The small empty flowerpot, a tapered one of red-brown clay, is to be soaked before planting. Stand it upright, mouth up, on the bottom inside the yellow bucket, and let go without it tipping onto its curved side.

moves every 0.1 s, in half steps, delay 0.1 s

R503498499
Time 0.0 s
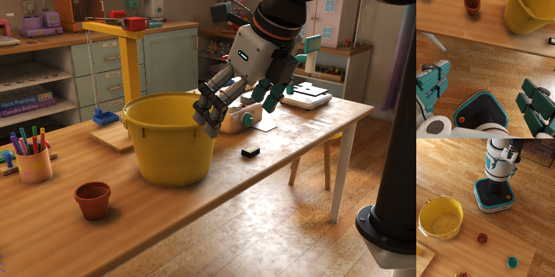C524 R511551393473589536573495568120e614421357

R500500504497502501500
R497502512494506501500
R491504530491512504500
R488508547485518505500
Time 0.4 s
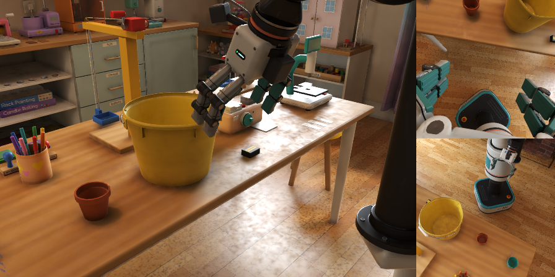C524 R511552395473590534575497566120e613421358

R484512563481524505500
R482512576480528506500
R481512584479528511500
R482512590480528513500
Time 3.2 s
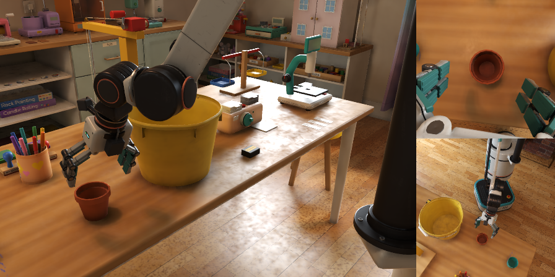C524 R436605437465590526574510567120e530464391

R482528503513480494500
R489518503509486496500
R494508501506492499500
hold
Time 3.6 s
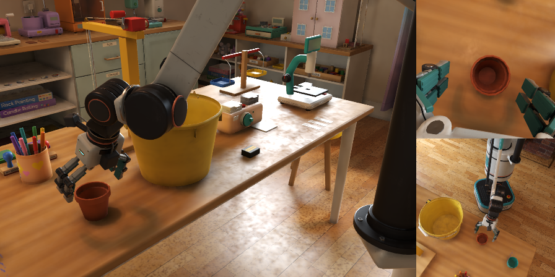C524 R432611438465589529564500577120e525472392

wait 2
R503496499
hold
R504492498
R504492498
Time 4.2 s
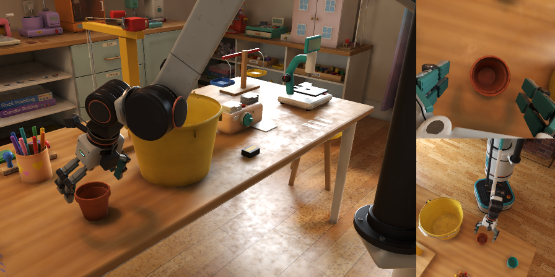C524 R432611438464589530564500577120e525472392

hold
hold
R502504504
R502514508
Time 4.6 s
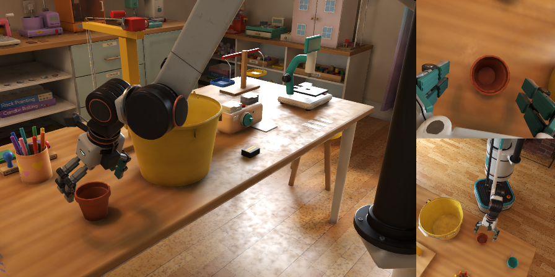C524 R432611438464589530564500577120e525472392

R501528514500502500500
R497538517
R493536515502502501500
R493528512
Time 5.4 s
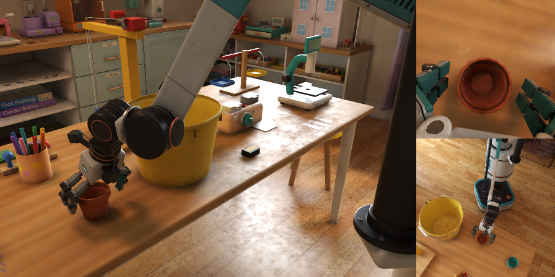C524 R430623444465588531565500576120e520483396

hold
R501496498500500500460
R501496498500500500460
R501496498500500500460
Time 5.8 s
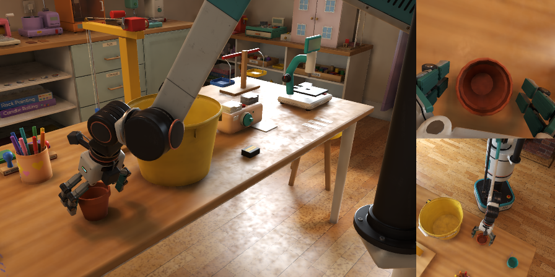C524 R430623444465588531565500576118e520483396

R501496498500500500460
R501496498500500500475
hold
hold
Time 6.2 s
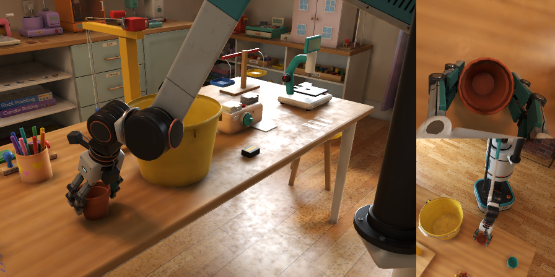C524 R430623444465589530565500576081e520483396

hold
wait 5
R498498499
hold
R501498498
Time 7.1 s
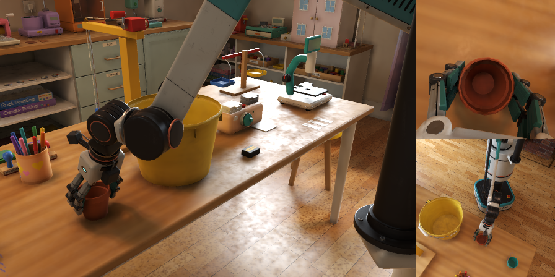C524 R430623444465589530565500576080e520483396

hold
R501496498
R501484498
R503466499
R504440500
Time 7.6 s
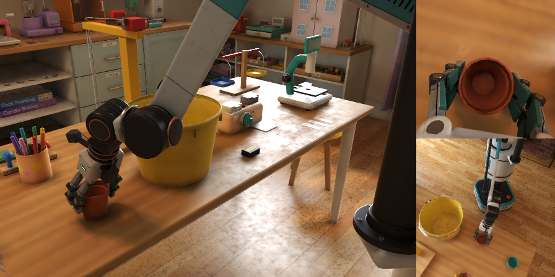C524 R430621444465589530565500576080e521483395

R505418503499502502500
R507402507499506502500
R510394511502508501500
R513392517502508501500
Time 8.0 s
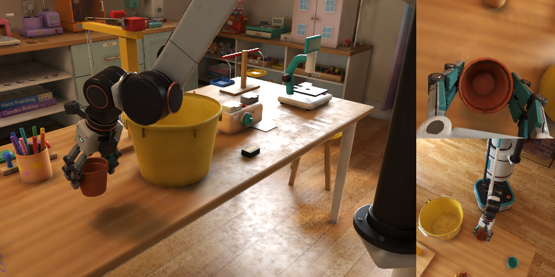C524 R431603445466589531567500574082e527470394

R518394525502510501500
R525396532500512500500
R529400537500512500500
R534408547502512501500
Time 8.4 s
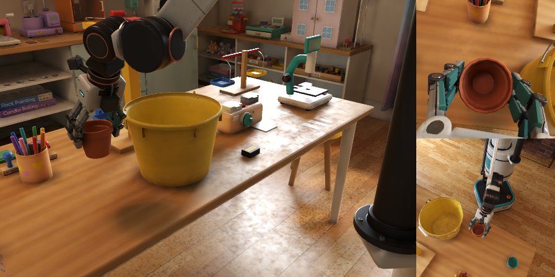C524 R435580451468589533573500568082e537456391

R540416557502512501500
R545428565502514501500
R552440572502514501500
R555452579502514501500
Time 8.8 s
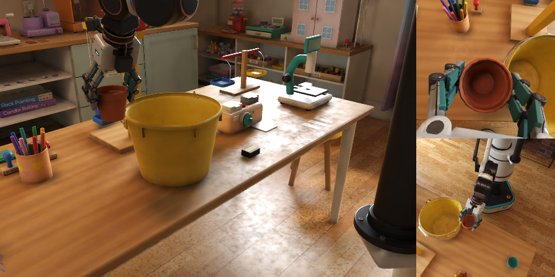C524 R442565463471589536578500562081e548447392

R559464583500512500500
R560480586500512500500
R561492587502512501500
R560504586503510499500
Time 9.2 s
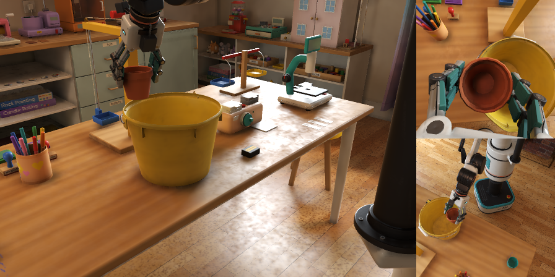C524 R456558484475589538585501553081e555444397

R559514583501510498500
R553524575
R546528563502504501500
R530526542
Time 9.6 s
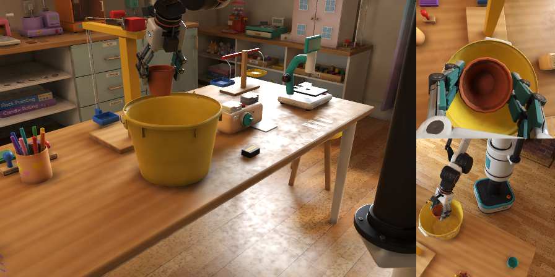C524 R468563502477589540588501548081e557447406

R517520522
R507510507
R504500500
hold
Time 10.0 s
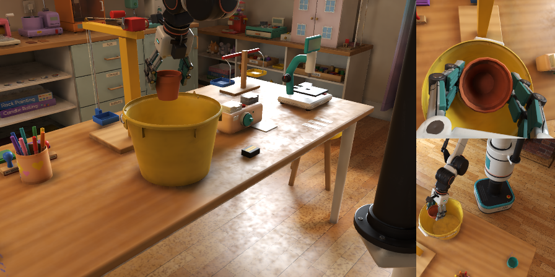C524 R471567507477588541588501548081e557451410

hold
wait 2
R502508497
R502522497
R503540499
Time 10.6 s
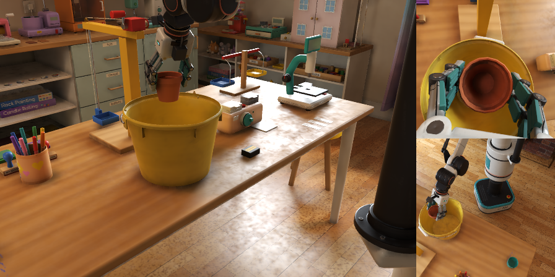C524 R471569507477588541588501548081e556451410

R503558499
R503576499499502497500
R504586498
R502590497
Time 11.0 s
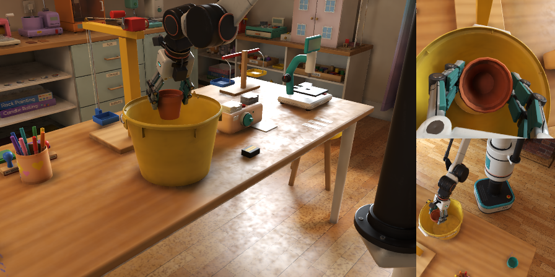C524 R471582507478589541588500547081e552458415

R502590497
R502588497
R503584499
R503572499
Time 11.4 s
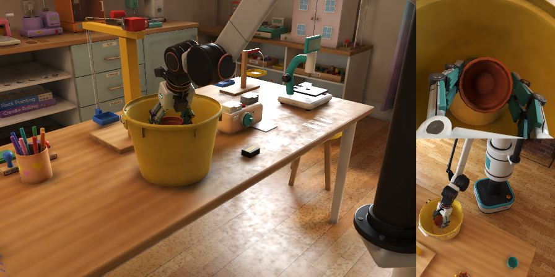C524 R471605507479589541588500547081e545470421

R502558497
R502540497
R501526498
R503518499
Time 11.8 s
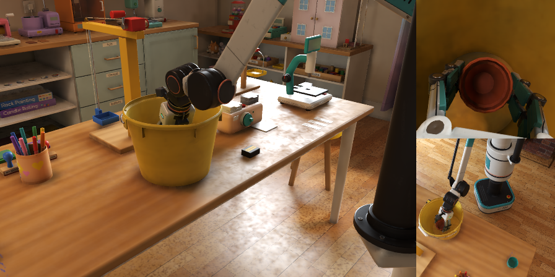C524 R471618507479589541588500547081e541481425

R501514498
R501506498
hold
hold
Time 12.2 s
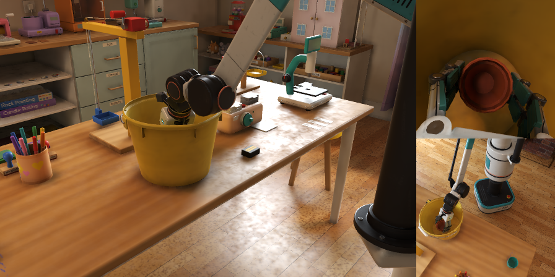C524 R471621507479589541588500547081e540484426

R501498498500500500526
hold
hold
hold
hold
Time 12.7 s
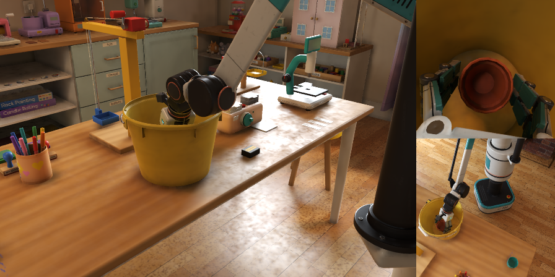C524 R471621507479589541588500547103e540484426

hold
R503494499
R503482499
R501466498
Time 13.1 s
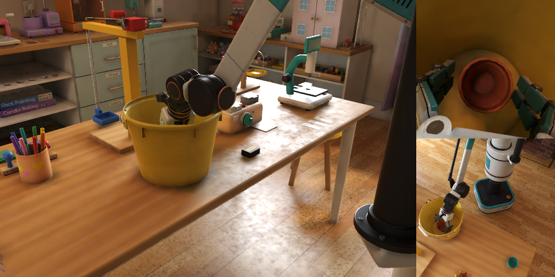C524 R471621507479589541588500547107e540484426

R503444495
R504424493
R504406493
R505398491
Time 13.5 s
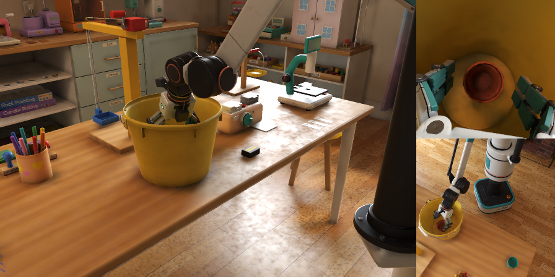C524 R472607506479589541588500547107e543475423

R506394490
R507394485
R509394482
R512396477
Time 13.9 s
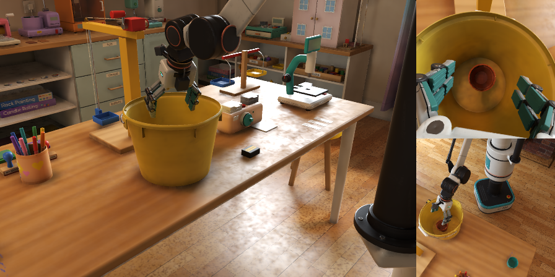C524 R473587504479589541588500547107e551459415

R514408473
R514422473
R512444477
R509464482
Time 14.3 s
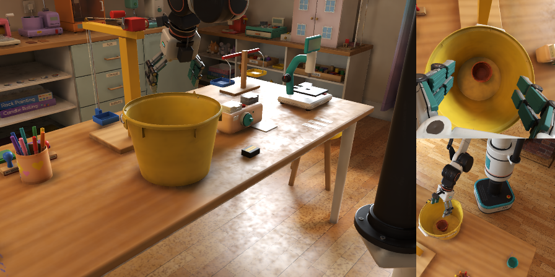C524 R476566499479589541588500547107e559446406

R504482490
R502492497
hold
hold
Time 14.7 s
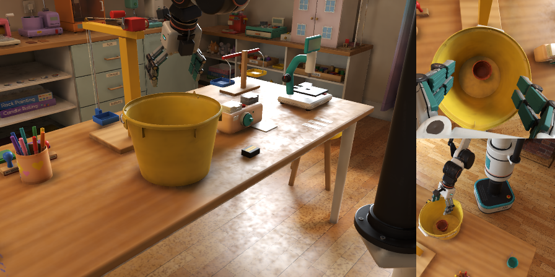C524 R476563497479589541588500547107e561443403

hold
hold
R502496497
hold
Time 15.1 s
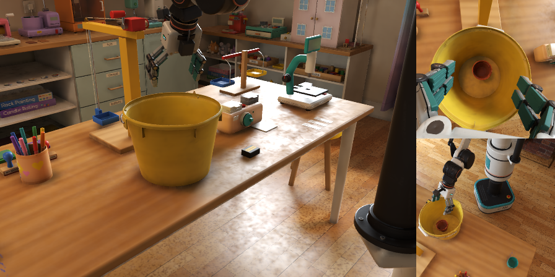C524 R476563497479589541588500547107e561443403

hold
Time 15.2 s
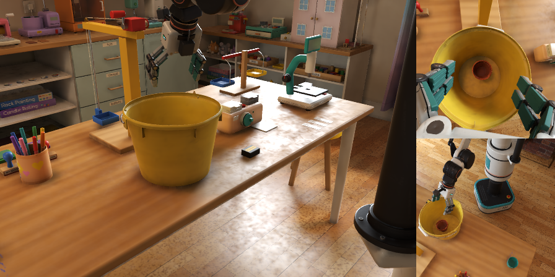C524 R476563497479589541588500547107e561443403

hold
hold
hold
hold
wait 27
done
